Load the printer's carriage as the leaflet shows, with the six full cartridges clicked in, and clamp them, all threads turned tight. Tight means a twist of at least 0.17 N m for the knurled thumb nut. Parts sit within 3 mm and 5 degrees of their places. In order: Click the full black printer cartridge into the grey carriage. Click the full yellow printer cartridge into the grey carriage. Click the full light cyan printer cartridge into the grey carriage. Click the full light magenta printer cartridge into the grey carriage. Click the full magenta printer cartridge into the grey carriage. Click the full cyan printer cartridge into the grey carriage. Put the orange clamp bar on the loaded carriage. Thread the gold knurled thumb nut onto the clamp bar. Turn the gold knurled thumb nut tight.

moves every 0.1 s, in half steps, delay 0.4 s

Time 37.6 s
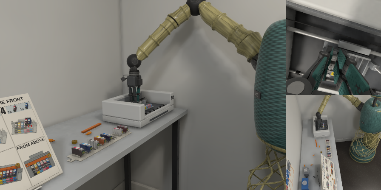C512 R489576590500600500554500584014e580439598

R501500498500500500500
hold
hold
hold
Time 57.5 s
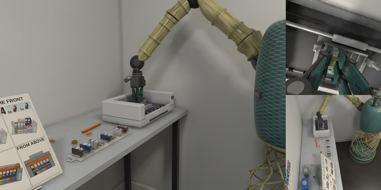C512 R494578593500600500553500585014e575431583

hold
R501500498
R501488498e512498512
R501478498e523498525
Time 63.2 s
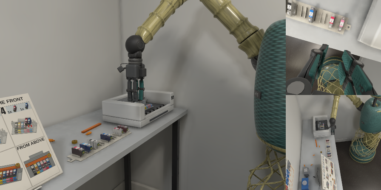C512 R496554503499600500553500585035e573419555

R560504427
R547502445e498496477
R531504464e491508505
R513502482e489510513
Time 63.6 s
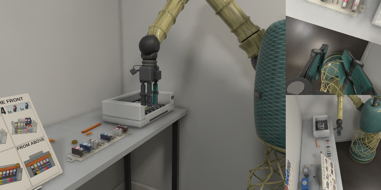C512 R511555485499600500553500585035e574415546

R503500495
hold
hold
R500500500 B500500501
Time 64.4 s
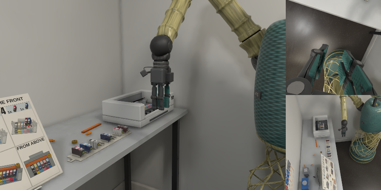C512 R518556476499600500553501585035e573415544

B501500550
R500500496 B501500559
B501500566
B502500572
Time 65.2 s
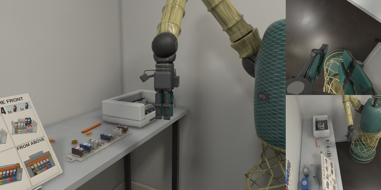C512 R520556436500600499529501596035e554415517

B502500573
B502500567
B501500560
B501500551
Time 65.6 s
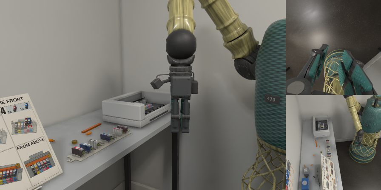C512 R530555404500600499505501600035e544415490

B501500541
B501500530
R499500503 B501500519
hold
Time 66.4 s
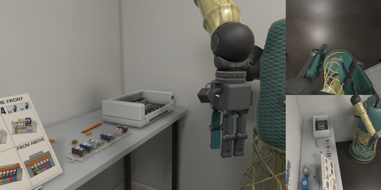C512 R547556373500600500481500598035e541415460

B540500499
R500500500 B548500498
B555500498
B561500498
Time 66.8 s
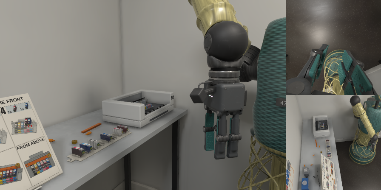C512 R539555368500600499481501598035e533415455

B565500497
B568500497
B569500497
B569500497
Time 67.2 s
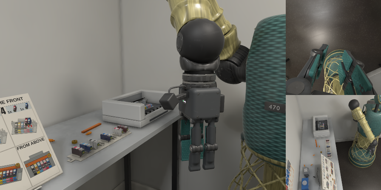C512 R520556355500600499482501598035e515415442

B568500497
B566500497
B562500497
B557500498
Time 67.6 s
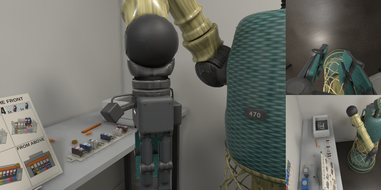C512 R496556338500600499483501598035e491415425

B551500498
B544500498
B535500498
B526500499
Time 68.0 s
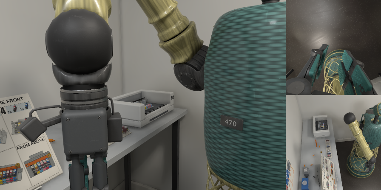C512 R474556323500600499483501599035e469415410

B517500499
B508500499
B502500497
B500500490
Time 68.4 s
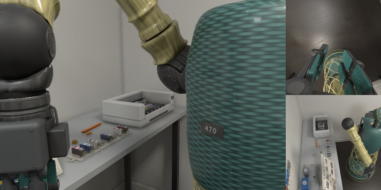C512 R460556314500600499484501599035e457415401

B500500481
B500500473
R499500503 B500500465
B500500457
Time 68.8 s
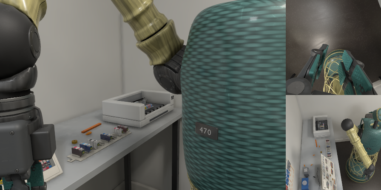C512 R458555314500600499485501599035e455415402

B500500450
R498500501 B501500443
B502500437
B501500433
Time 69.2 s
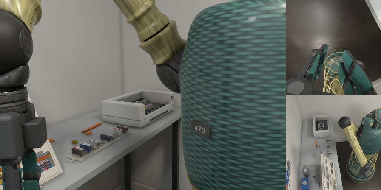C512 R449556327500600499495501600035e456415414

B501500428
B502500424
B502500420
R500500500 B502500418
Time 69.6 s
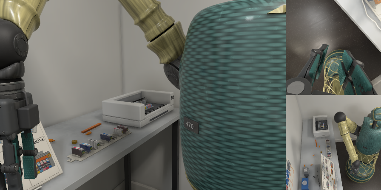C512 R437556351500600499514501599035e460415436

B502500417
R502498501 B502500416
B502499417
B502499418
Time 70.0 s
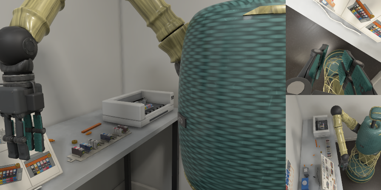C512 R429556385500600499537501593035e471415462

B501499420
B501499423
B502499427
B502499431
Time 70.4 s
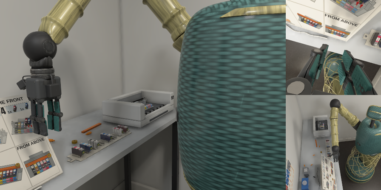C512 R430556421500600500559501581035e489415486

B501499437
R500500498 B501499441
B501499448
R498500498 B501499455
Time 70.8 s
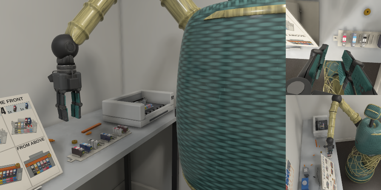C512 R437556453499600500575501566035e510415502

B500499463
B500499471
B500499479
R498500498 B500499487
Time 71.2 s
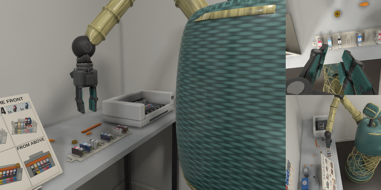C512 R447556474499600500585501553035e526415511

R498500496
hold
hold
R500500500
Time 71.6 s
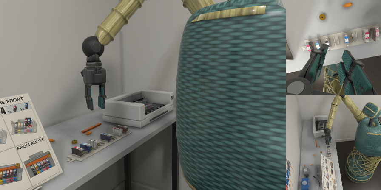C512 R452556482499600500588501547035e534415514

hold
hold
R498500498 B500500500
R493506490500494500500
R487514483500488500500
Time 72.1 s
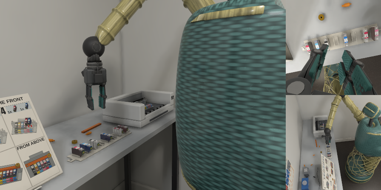C512 R452556482499600500588501547035e534415514

R478522475500482500500
R472528470500474500500
R472534468500468500500e452528497
R472538470500466500500e452530495
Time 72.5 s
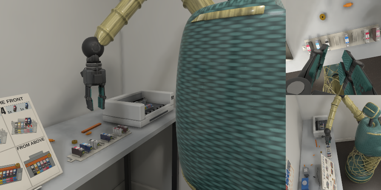C512 R451557480499600500586501551035e532416514

R472540468500466500500
R474544472500466500500
R481550479500470500500
R487554485500474500500e458536499
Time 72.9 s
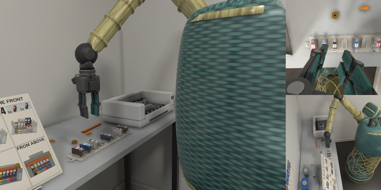C512 R445564474500600500573500569035e521423513

R493548490500484502500
R498538496
R502522500
hold
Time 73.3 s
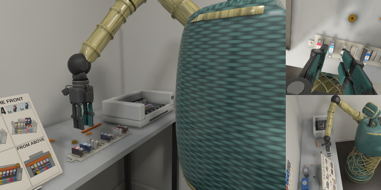C512 R441575469501600500555499583035e511431514

hold
hold
R500500500
hold
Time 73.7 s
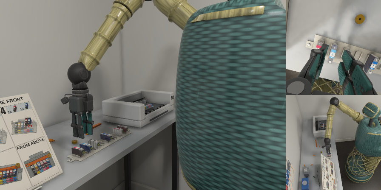C512 R440580468500600500553500585035e508434513

hold
R500500500
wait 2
R500514500500500500495
R500530500500500500491
R500536500e477516491
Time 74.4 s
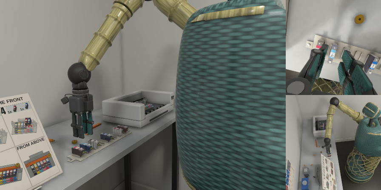C512 R440580468500600500553500585035e508434513

R500534500500500500497e479514489
R500530498e481514491
R500526498e484514493
R500516500e490506497
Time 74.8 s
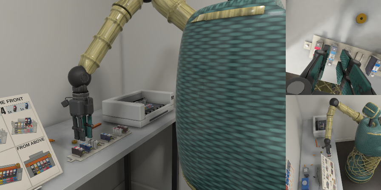C512 R440585469500600500553500585026e505436513

Re496502498
hold
R500498500500500500477
hold
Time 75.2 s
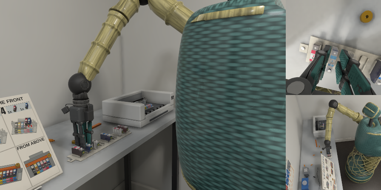C512 R440591468500600500553500585023e502439511

hold
hold
hold
hold
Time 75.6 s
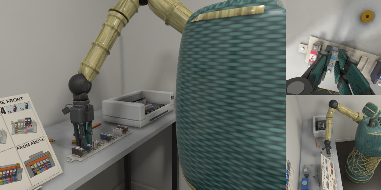C512 R440591469500600500553500585014e502439511

R502478498
R502452500e529476508
R502426506e545464515
R507412514e560460524
R518414537e573464542
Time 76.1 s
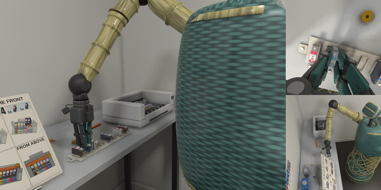C512 R440589468500600500553500585014e503438512

R532428564e584470555
R541442582e588478561
R546452589e588484561
R546462593e588490559
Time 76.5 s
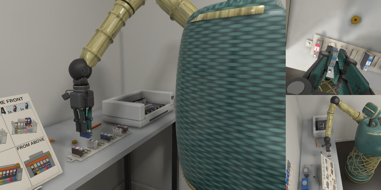C512 R442572472500600500553500585014e515430517

R546468595e588496557
R548474597e585502553
R548476599e585504551
R550480597e583508547
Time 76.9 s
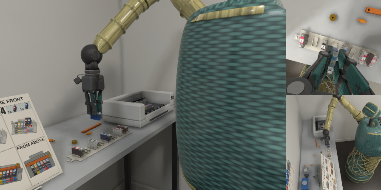C512 R451561491499600499553501585014e535426530

R548484597e583510543
R548486599e583514541
R548488601e581518539
R550490601e580520535
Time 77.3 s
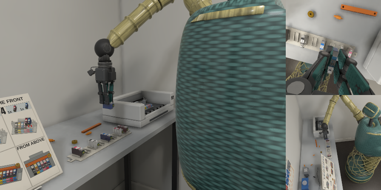C512 R462556512500600499553501585014e554427542

R550492601e576522531
R548494599
R548496599
R548500601e566528524
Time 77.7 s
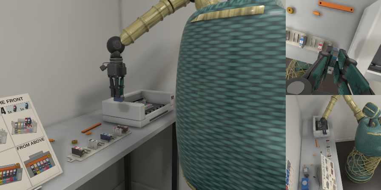C512 R473553533500600499553501585014e573431551

R550502601e561526520
R550504599
R548508599
R548512601e549534517
